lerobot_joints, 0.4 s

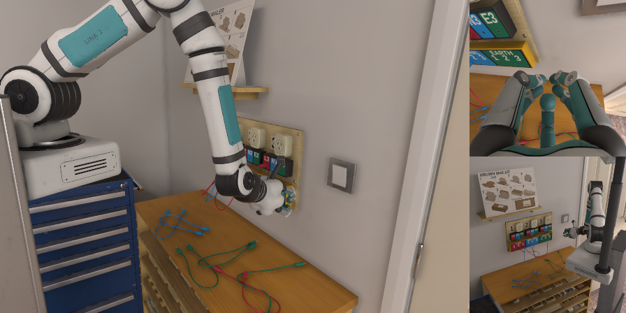R joints 60 48 119 120 53 -12, 484 -387 246, 86 -10 -50, -50 -36 -79, 21, tips 0 -18 147, 18 -6 147, 9 13 147, 12 -17 93, -15 -5 147. Torso joints 942. Camera -250 -697 593, 81 53 -26, 55 -84 2
{"j1.pos": 60.0, "j2.pos": 47.7, "j3.pos": 119.5, "j4.pos": 119.7, "j5.pos": 53.0, "j6.pos": -11.6, "grip.pos": 13, "thumb_x.pos": 0.0, "thumb_y.pos": -18.1, "thumb_z.pos": 146.8, "index_x.pos": 17.9, "index_y.pos": -6.2, "index_z.pos": 146.9, "middle_x.pos": 9.5, "middle_y.pos": 12.8, "middle_z.pos": 146.8, "ring_x.pos": 12.4, "ring_y.pos": -16.7, "ring_z.pos": 93.4, "little_x.pos": -15.2, "little_y.pos": -5.2, "little_z.pos": 146.6, "t1.pos": 942.0}

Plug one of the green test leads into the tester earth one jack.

{"j1.pos": 49.7, "j2.pos": 60.2, "j3.pos": 112.0, "j4.pos": 148.7, "j5.pos": 44.1, "j6.pos": -26.6, "grip.pos": 13, "thumb_x.pos": 0.0, "thumb_y.pos": -18.0, "thumb_z.pos": 146.7, "index_x.pos": 17.6, "index_y.pos": -6.0, "index_z.pos": 146.7, "middle_x.pos": 9.7, "middle_y.pos": 13.0, "middle_z.pos": 147.0, "ring_x.pos": 12.5, "ring_y.pos": -16.8, "ring_z.pos": 93.4, "little_x.pos": -15.0, "little_y.pos": -5.5, "little_z.pos": 146.9, "t1.pos": 942.0}
